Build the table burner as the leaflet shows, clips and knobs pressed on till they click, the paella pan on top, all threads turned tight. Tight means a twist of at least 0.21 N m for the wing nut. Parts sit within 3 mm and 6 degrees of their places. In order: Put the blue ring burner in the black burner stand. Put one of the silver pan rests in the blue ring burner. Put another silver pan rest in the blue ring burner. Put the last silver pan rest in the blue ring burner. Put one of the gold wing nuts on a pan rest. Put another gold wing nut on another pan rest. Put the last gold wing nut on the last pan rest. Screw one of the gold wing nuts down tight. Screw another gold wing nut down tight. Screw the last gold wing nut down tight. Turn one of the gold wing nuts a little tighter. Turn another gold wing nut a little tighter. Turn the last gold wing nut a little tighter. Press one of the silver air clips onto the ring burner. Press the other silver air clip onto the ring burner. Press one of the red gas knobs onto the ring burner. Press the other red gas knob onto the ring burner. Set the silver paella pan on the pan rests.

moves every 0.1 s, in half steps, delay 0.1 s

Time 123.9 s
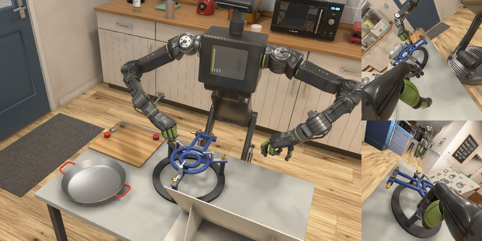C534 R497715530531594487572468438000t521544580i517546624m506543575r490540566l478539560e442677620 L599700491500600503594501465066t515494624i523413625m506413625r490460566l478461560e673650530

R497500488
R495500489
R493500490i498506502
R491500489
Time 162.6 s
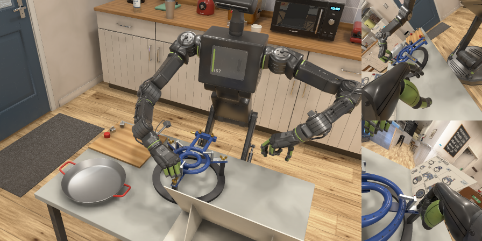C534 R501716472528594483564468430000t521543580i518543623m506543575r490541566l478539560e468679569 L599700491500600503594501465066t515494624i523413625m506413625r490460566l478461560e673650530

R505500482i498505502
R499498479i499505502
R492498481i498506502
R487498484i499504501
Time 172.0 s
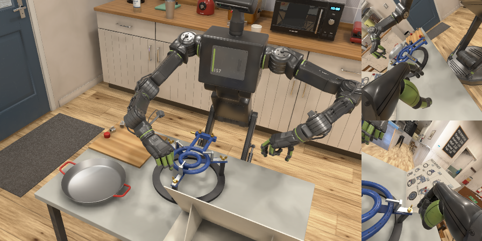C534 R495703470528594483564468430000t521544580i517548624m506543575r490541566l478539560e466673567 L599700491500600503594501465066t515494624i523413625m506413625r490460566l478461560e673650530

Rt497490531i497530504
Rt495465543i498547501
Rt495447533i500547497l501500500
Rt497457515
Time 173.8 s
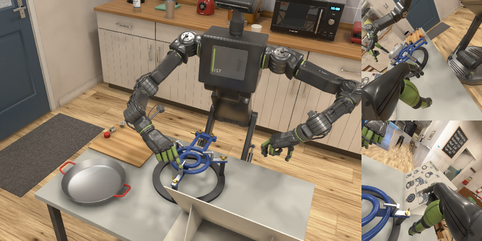C534 R495698470528594483564468430071t515488623i516604624m506543575r490541566l478539560e465671567 L599700491500600503594501465066t515494624i523413625m506413625r490460566l478461560e673650530

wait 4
B500500507
B501500522
B503500540
B503501554
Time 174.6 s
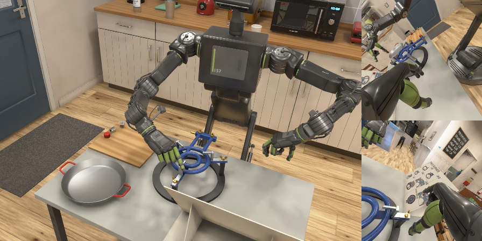C534 R498698468529594484566468432071t515488623i516604624m506543575r490541566l478539560e466671564 L602700492500600503595501468066t515494624i523413625m506413625r490460566l478461560e675650533

B503501562
B504501563
B504501558
B503501547
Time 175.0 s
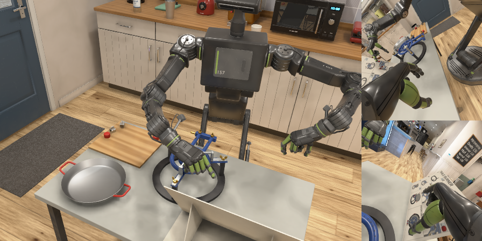C534 R525697457531594489577468444071t515488623i516604624m506543575r490541566l478539560e476671546 L623700498499600503599501485066t515494624i523413625m506413625r490460566l478461560e687650551

R499500503 B501500531
B500500513
hold
hold
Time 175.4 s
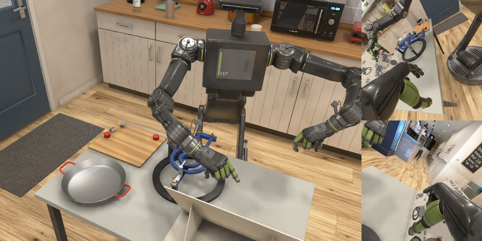C534 R540698453532594492582468452071t515488623i516604624m506543575r490541566l478539560e483671536 L634700504499600503600501495066t515494624i523413625m506413625r490460566l478461560e692650563

hold
hold
hold
hold
hold
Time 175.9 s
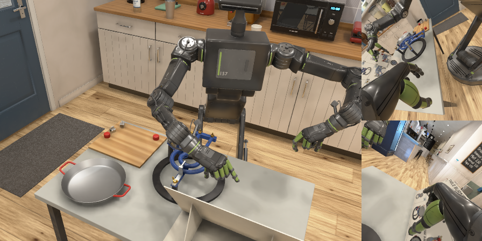C534 R540698453532594492582468452071t515488623i516604624m506543575r490541566l478539560e483671536 L633700504499600503600501494066t515494624i523413625m506413625r490460566l478461560e692650563

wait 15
R485500506501496504500t500516501i499490501
R468504513502492508500t500517501i499488501
R440508523502486514500t500515501i499487501
R414512533502478522500t500512500i500489500
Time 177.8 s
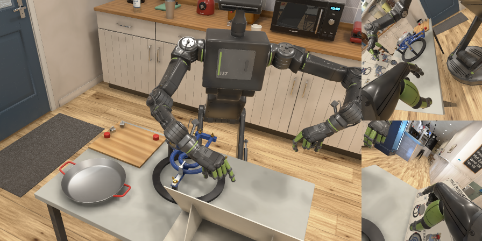C534 R537698454530595494584471454055t515500624i515596626m506543575r490541566l478539560e482670536 L633700504499600503600501494066t515494624i523413625m506413625r490460566l478461560e692650563

R391516541504472528500t500514500i500488500
R384520546502470530500t500513500i500489500
R392524543502472529500t500511500i500489500
R407528537501476525500t500509500i500488500
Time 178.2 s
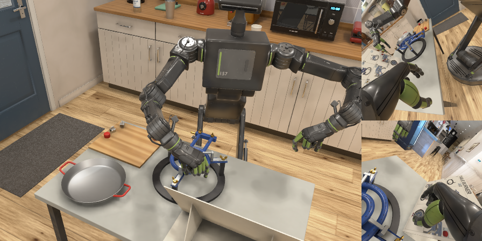C534 R515701463512599500595488471033t515515624i515582626m506543575r490541566l478539560e474666539 L633700504499600503600501494066t515494624i523413625m506413625r490460566l478461560e692650563

R439530526501484516500t500508500i500488500
R471528515500490508500t500509500i500487500
R489518505t500510500i500494500
Rt501503500i501493500
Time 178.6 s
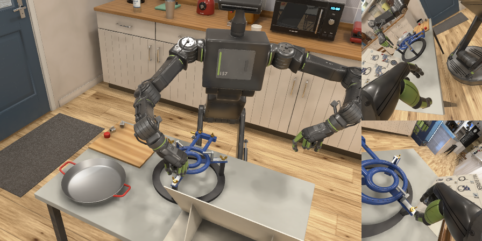C534 R501707468500600501599500483018t515524624i515570626m506543575r490541566l478539560e469666541 L633700504499600503600501494066t515494624i523413625m506413625r490460566l478461560e692650563

R501498502t500504500
Rt500501499i500496499
R501500502t500503500i500498500
R501512502t500503499i500496499m500500499l500501499
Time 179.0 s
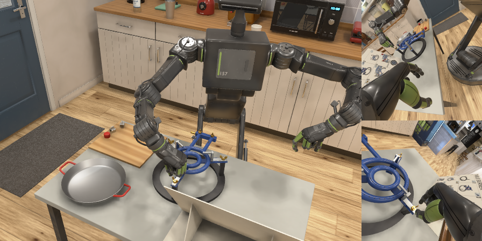C534 R500708468499600501599501484007t515531624i516561626m506543575r490541566l478539560e469666541 L633700504499600503600501494066t515494624i523413625m506413625r490460566l478461560e692650563

R501522504t500507498i501492498m500500497r500500498l501501498
R501524504501500502500t500501500i500501500m500501500r500499500l501500500
R501520504t500499501m500500501
R501518502r500500501l500500501
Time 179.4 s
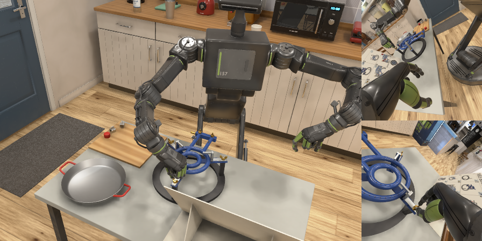C534 R500712468499600501599501484000t515536623i516556624m506543573r490540565l479539559e470667541 L633700504499600503600501494066t515494624i523413625m506413625r490460566l478461560e692650563

R501512502
R501506502
hold
hold
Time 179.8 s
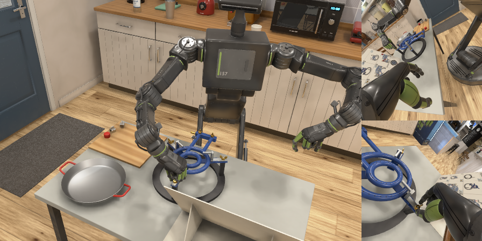C534 R500714468499600501599502484005t515532625i516561625m506543575r490540566l479539560e470668542 L633700504499600503600501494066t515494624i523413625m506413625r490460566l478461560e692650563

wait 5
R501500504500514500500e483502513
R501500504500538500500
R499500504499554498500t501501499
R499498502498560499500
